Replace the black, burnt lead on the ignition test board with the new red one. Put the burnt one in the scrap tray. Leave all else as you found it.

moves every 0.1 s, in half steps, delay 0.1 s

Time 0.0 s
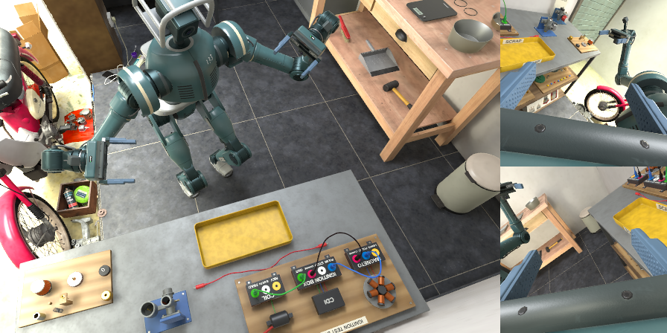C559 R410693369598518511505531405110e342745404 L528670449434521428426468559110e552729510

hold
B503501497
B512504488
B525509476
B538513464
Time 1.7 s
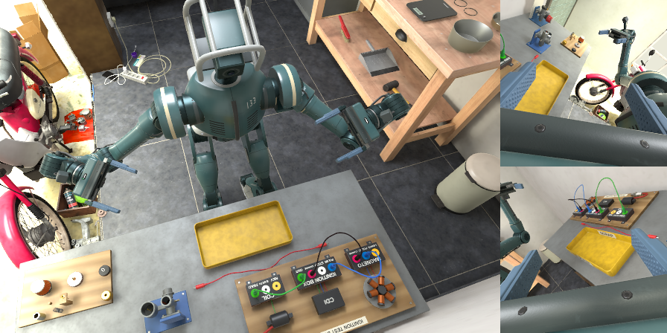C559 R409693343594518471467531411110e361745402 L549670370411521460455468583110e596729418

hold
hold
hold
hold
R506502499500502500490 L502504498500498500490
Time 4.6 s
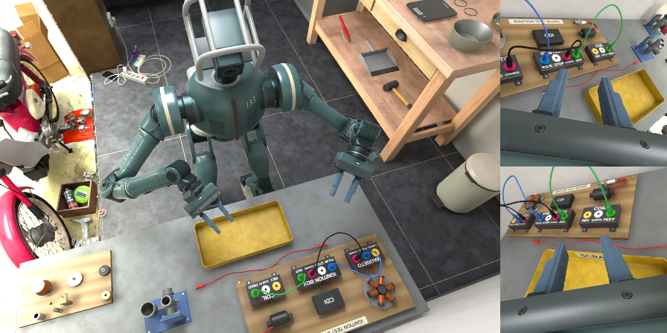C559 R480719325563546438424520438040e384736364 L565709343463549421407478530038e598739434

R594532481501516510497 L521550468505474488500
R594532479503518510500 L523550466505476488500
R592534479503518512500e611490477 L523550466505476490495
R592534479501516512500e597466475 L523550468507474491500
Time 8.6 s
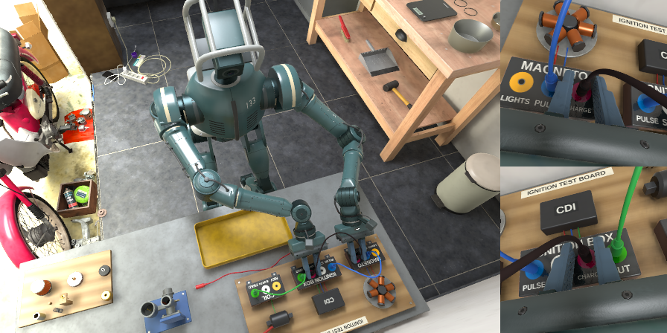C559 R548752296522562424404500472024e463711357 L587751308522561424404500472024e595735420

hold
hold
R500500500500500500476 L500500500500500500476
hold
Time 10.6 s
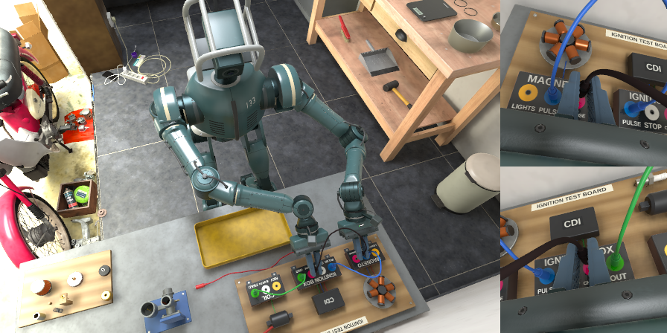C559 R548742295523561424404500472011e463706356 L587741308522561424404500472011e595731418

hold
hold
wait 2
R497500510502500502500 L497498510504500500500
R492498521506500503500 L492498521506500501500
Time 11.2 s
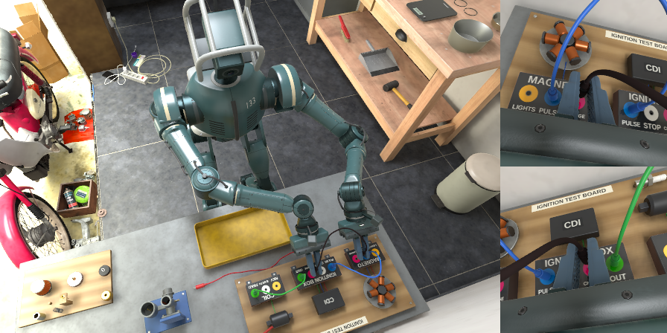C559 R548741295522561424404500472011e463706356 L587741308522561424404500472011e595731418

R482496536512500503500 L484496537510500503500
R473498550516500504500 L477498552516500506500
R454502560522500506500 L464500563522500506500e513480513
R435504564525500509500 L449504567525500507500e506486505
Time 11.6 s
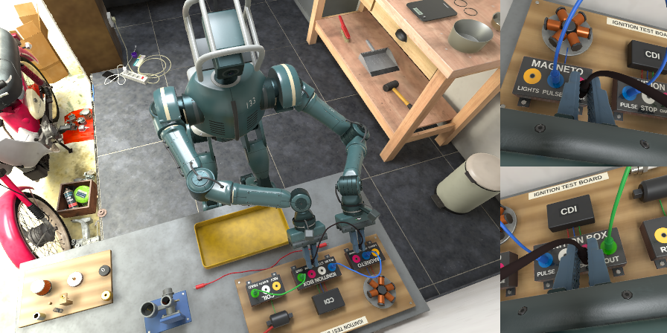C559 R544741303521567429404500472011e459705354 L584740315521567429404500472011e597730421

R416508554525502509500 L436506560525500507500e499490492
R403514545525502509500 L425510551525500509500e490500479
R394514536523500508500 L419512542523500508500
R390514533523500508500 L418512540523500508500
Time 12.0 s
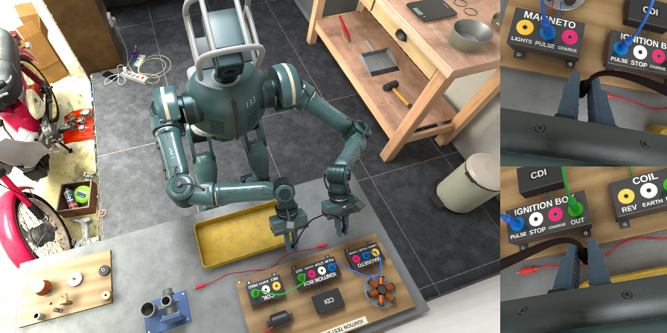C559 R528742315517579442404501472011e444705348 L571742328517580442404500472011e597728420

R388514531523502508500 L418512540523500506500
R388514531523502508500 L418512540522500506500e476492459
R388514531523500508500 L418512538522500506500e486472462
R388512533523500508500 L418512538523500508500e490458463
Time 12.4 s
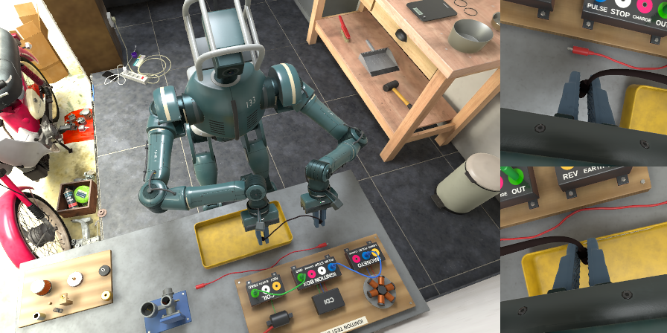C559 R505744322513588455404500472011e423707345 L554744337513589456404500472011e592728412

R386512533523500508500 L418512540523500508500e486452460
R388512531523500506500 L418512540521500508500e487450465
R390512531523500506500 L420510540521500508500e480454462
R395512530523502508500 L424510539521500508500e475462463
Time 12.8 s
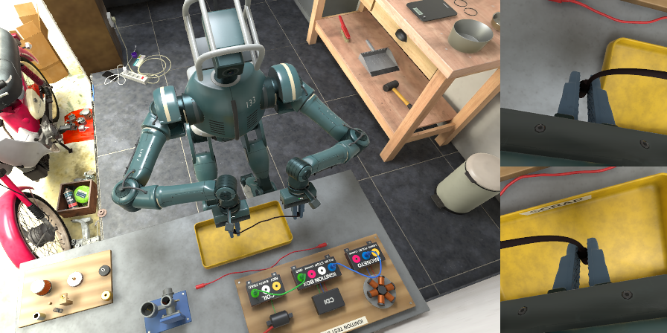C559 R481747329509595470404500472011e403709348 L536747346509595471404500472011e589719404

R409510525519500508500 L435510532520500506500e477464468
R430508521516500506500 L447508525516500506500e478472474
R452506515512500503500 L464504517510500503500e484486482
R471502509 L479502512506500503500
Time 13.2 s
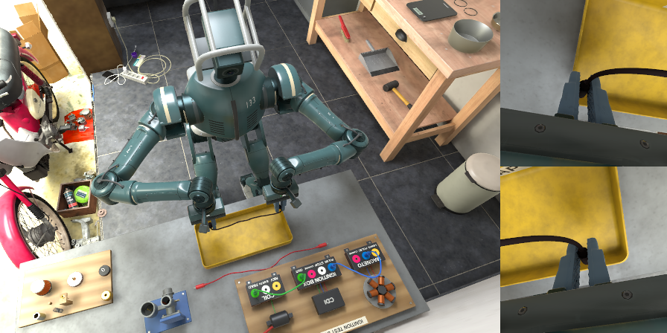C559 R462749335505598483404500472011e387709354 L522749353505599484404500472011e584711397

R485502505
L498500502
R500500498502500500500
hold
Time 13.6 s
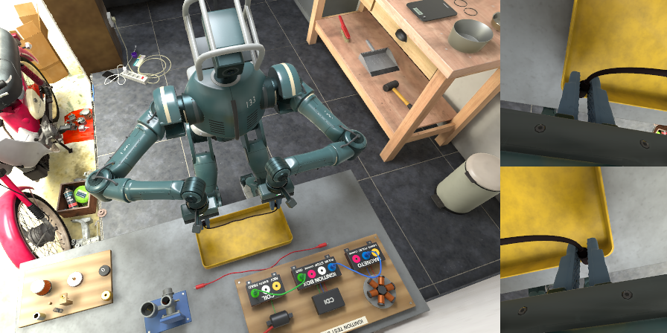C559 R458749337504599486404500472011e383709356 L519749355504599487404500472011e583711396

hold
hold
R498502498 L498504498
R497508494500498500500 L496508496500498500500
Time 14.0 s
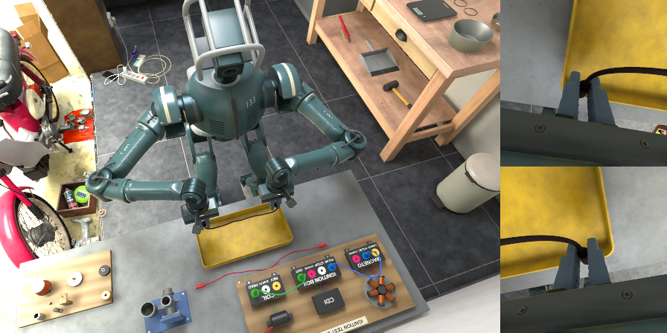C559 R458749337504599487404500472011e383709356 L519749355504599486404500472011e583711395

R497518492 L496516496500496500500
R497526492500498500500 L496524496
R499534494 L496534498500498500500
R498540496498498500500 L498540500
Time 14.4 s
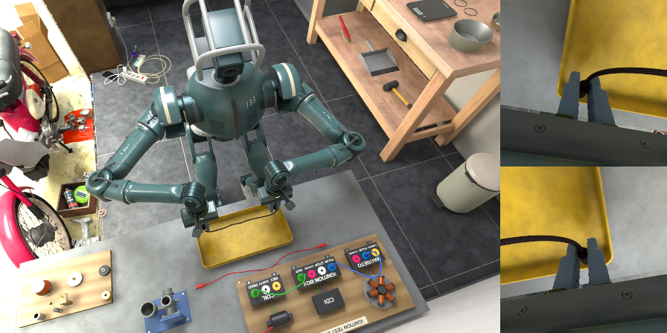C559 R457753335504599487404500470011e383711356 L518753354504599487405500470011e582712395

R500538498 L500538500
R500532500 L500532500
R500522500 L500522500
R500514500502500500510 L500516500500500500510
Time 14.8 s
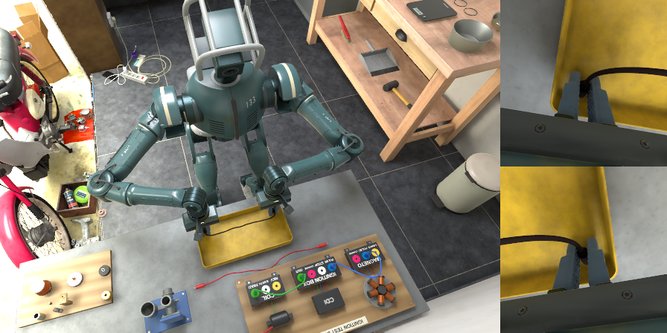C559 R457761335505599486405500470011e382714357 L518761354504599487405500470011e582716396

R500506500500500500505 L500506500500500500505
R500502500500500500500
R500500500
hold
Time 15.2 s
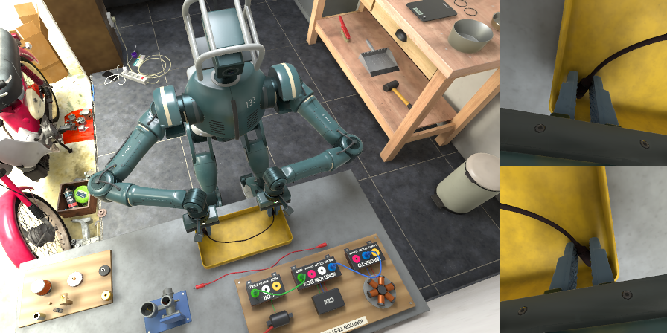C559 R457762335504599487405500470016e382715357 L518762354504599487405500470016e582717396

hold
hold
hold
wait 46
R500490500500500500503 L500492500500500500503
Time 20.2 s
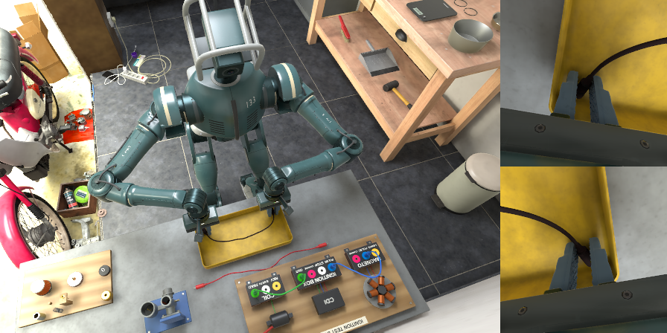C559 R457762335504599487405500470016e382715357 L518762354504599487405500470016e582717396

R500478500500500500505 L500480500500500500505
R500460500 L500460498
R500448500502498502500 L502448498500502500500
R501446494502492504500 L506444497504508498500
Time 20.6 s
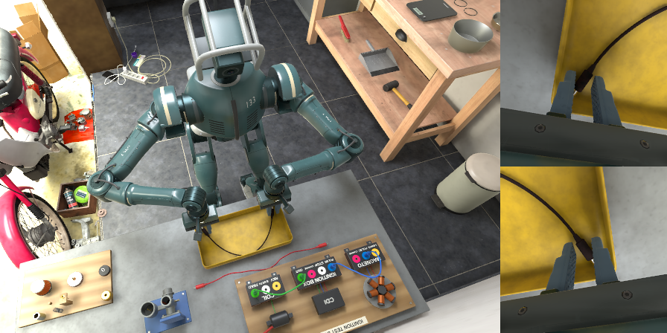C559 R457758335505599487405500470021e382713357 L518758354504599487405500470021e582715396

R501454488503486508500 L513452493509514495500e499456492
R500468480507480513500 L519468486511522493500e497450492
R500482476509474515503 L526484482515526493503e497454494
R501494474509470515500e530478485 L528494481517530492500e495468491
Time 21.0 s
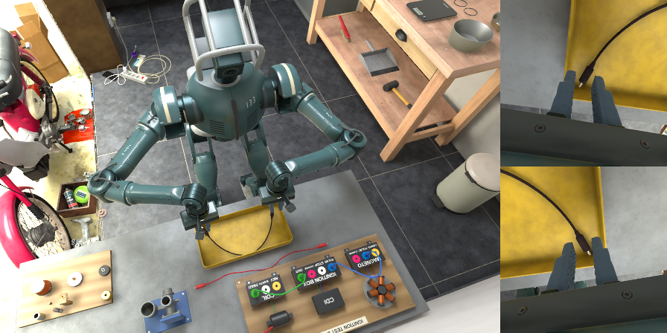C559 R457748332500599490408496461021e386709354 L521748352506599491402504480021e581706394

R501496472508470517500e528466485 L530496479517532492500e491472491
R501496470508470517500e532462485 L530498481517532492500e491474493
R501498470508468517500e533464487 L530498481515532491500e489464493
R501496470508468517500e533466489 L530498479515532489500e485464490
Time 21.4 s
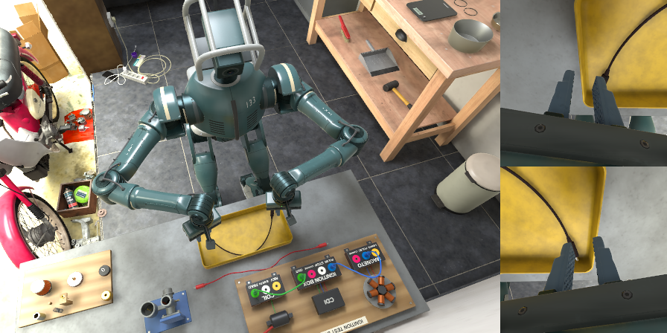C559 R457746326490599495420489441024e392703351 L527747348511599502401511503024e580700393

R501496470506468517500e535466489 L532496479517532490500e481464490
R501496472506468517500e537466492 L532496479517532492500e481476488
R499496472508470517500e537466494 L530496479517532492500e481478490
R499496470508470517500e541468494 L530498479517532492500e477476488
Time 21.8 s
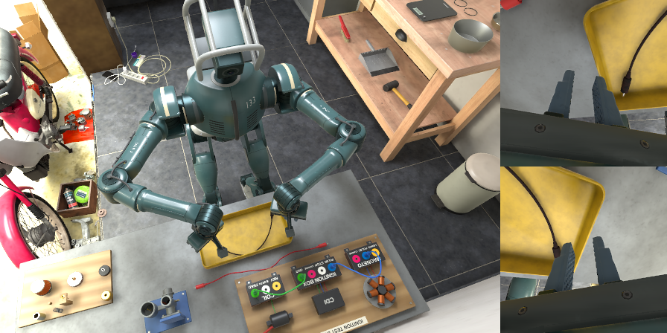C559 R458746320479598498438485423024e400695348 L533746343520597510405516528024e576693391

R501500468508468517500e543470494 L530500479515532489500e475480488
R501504468508468517500e543474496 L530506479515534489500e473480487
R501508468508470517500e543478496 L532508477517534492500e471484487
R501510470508470517500 L532510477517532492500
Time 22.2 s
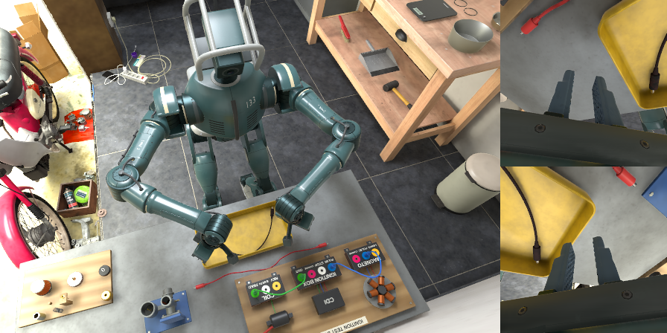C559 R458746313467594498460484410024e409689347 L540746339530594516417517552024e571688388

R503510470508468517500 L530510477517532492500
R501512468508468517500 L530512477517532490500
R501512466506468517500 L530512477515532489500
R501510468506468517500 L530512477517534492500
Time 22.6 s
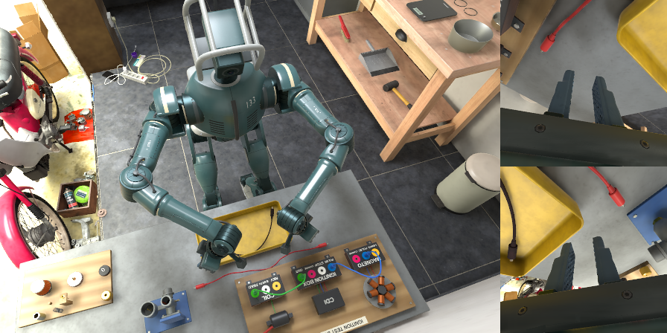C559 R458748306456590495484487402024e417689346 L546748334540589520432514572024e565689385

R503510468508468517500 L532512477517534492500
R503510468508468517500 L530510477517532492500
R503510468508470517500 L530510477515532491500
R501510470506472517500 L526510478515530491500
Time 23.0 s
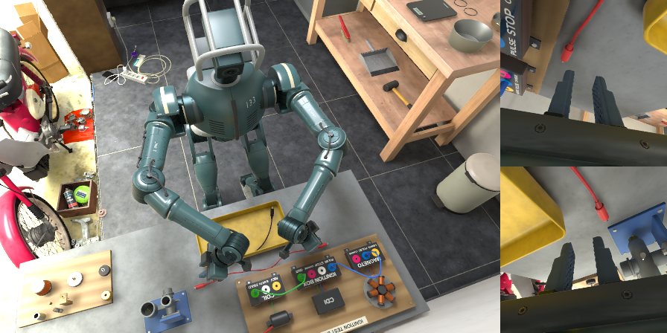C559 R458751300447584489509493401024e425690346 L553751329550584520453507588024e560691383

R503508474507476515500 L524510480513524491500
R502506482505482509500 L515506485509518495500
R501504490502490504500 L511502491504512496500
R500502496500496502500
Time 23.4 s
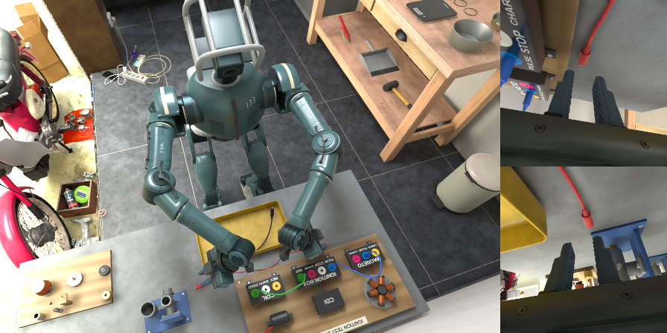C559 R458753294442580483527499404024e431692346 L558753324558579518470501595024e557693381

R500500498
hold
R500500500500500500500 L500500500
L502502500500500500495
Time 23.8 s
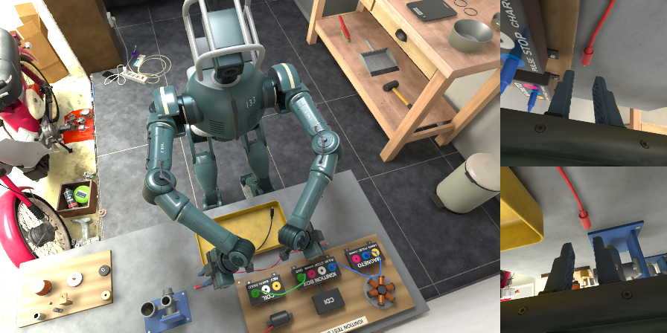C559 R458753293441579482528500404024e431692346 L558753324559579517472500596024e557693381

R498504496 L504506500
R497508494500498500500 L504512502500498500500
R495516489 L506520505500496500500
R493522487500498500500 L508528505500494500500
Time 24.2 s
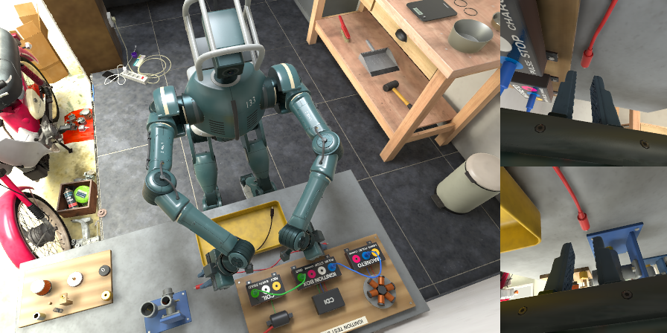C559 R458754293441579482529500404024e431693346 L559755324559579518471500596019e557694381

R493528489 L508528505
R497530494 L504526502500498500500
R498528498 L502520502
R498524500 L502516500
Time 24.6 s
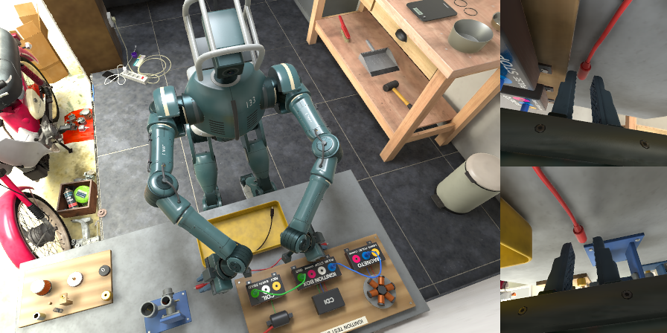C559 R457760291441579482530500405024e432696346 L560760325559579519468500595019e558697381

R498518500 L502510500
R500512500 L500506500
hold
hold
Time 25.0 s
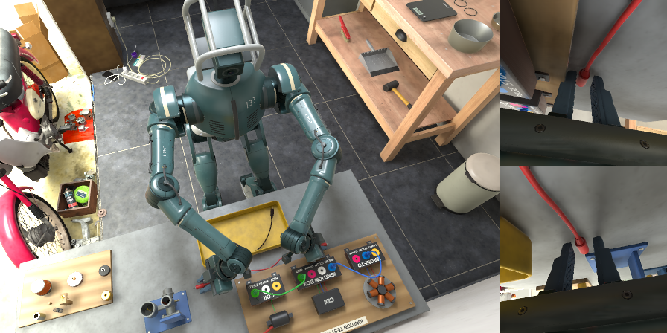C559 R457764291441579482530500405024e432698345 L560762325559579519469500595019e557698381

L500500500
hold
R498500498500500500476 L500500500500500500481
hold
R500500500
hold
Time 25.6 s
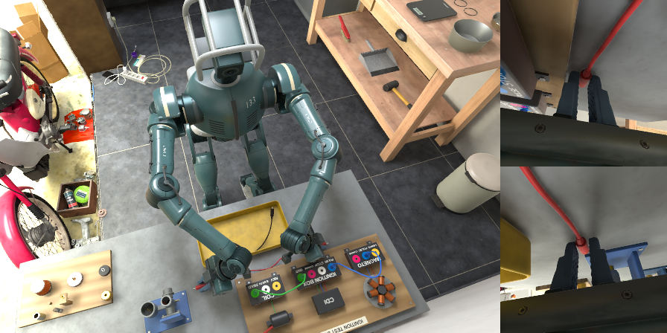C559 R456763290441579482530500405012e432699345 L560762325559579519469500595012e557699381

hold
hold
R500494500 L500494500
R500486500 L500486500500500502500
R502476502499500494500 L504478500496498504500
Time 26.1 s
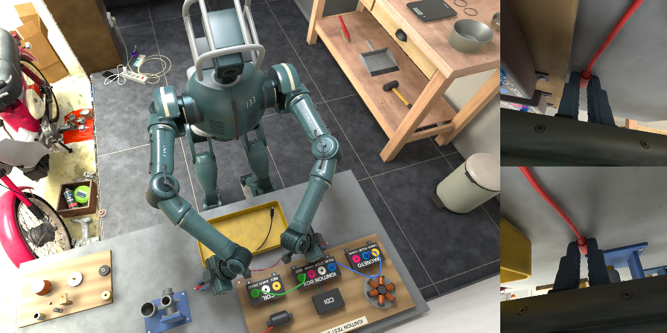C559 R456763291441579482530500405011e432698345 L560762325559579519469500595011e557698381

R508474503495500487500 L506474503489498507500
R512476505492502479500 L510474503481498510500
R516480506489504473500 L514478503476498516500
R517482508487504469500 L516484504472496519500
